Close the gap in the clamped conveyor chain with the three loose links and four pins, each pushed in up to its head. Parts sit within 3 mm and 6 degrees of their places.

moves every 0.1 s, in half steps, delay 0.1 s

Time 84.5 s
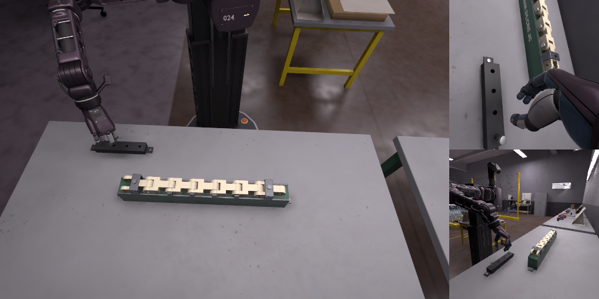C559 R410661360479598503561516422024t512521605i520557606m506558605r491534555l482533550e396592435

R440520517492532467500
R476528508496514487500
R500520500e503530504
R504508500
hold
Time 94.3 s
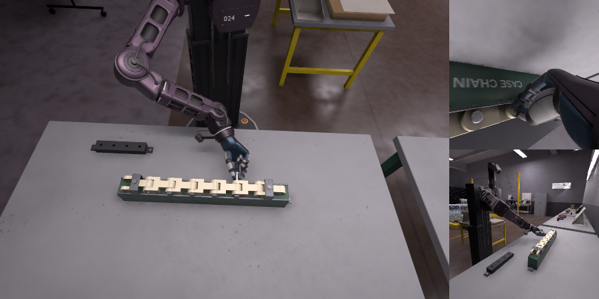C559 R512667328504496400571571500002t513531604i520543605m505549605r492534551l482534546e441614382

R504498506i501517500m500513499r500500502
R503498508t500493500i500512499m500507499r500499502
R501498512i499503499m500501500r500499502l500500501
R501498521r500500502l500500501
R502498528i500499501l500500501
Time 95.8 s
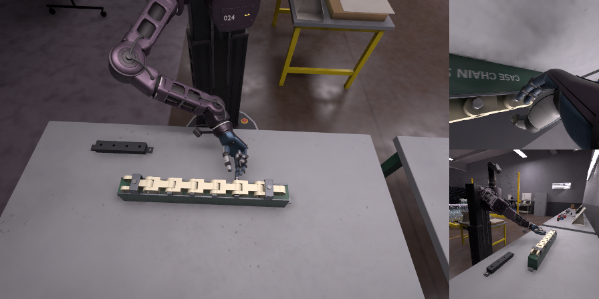C559 R511662330504496400571571500025t512521604i520558606m505559605r492534556l482533550e439611383

R501498489
R501500494
hold
hold
R500498504
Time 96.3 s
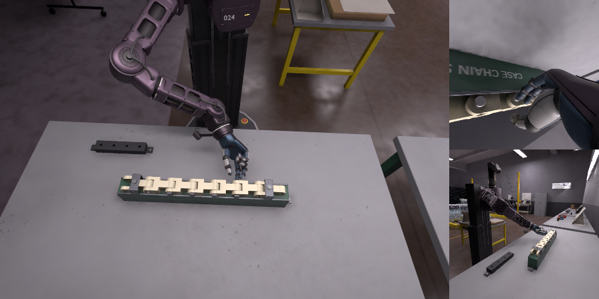C559 R511662327504496400571571500025t512521604i520558606m505559605r492534556l482533550e440611382

R500496513
R503494530
R504488542
R504476547
R503464544t500493500i500506499m500506500
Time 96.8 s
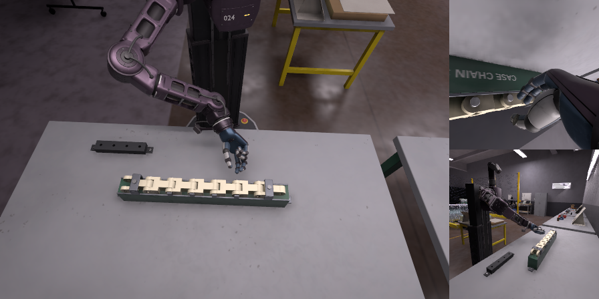C559 R511661333504496400571571500025t512521604i520558606m505559605r492534556l482533550e438611383

R502452541t500490500i500509499m500509500e487476500
R503444539i500508500e487470498
R503442535
R504450529
R503464521
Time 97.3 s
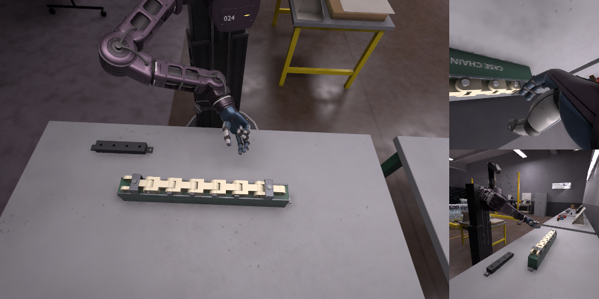C559 R511648343504496400571571500043t512511604i520567605m505567605r492534556l482533550e435605383

R502476514
hold
hold
hold
hold
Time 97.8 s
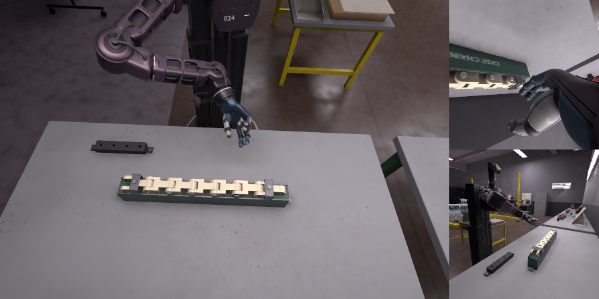C559 R511644345504496400571571500044t512511604i520567605m505567605r492534556l482533550e434603383

hold
hold
hold
hold
hold
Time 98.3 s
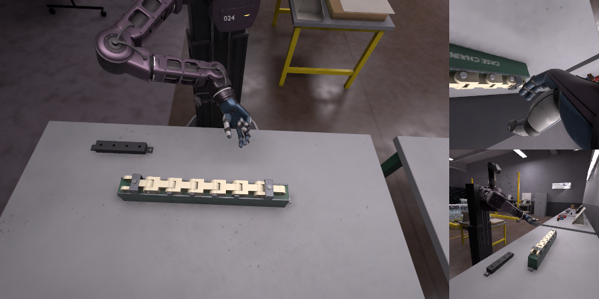C559 R511644345504496400571571500044t512511604i520567605m505567605r492534556l482533550e434603383

done
